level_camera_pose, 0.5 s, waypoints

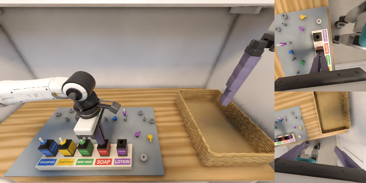R 277 169 169, 0 100 0, 94 0 -34, 128. L -145 411 223, 0 100 0, 0 0 -100, 5. Base. Head 20 37. Camera 562, 0 60 80, 100 0 0
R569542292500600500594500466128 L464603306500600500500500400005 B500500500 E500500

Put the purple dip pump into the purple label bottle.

L464602306500600500500500400032
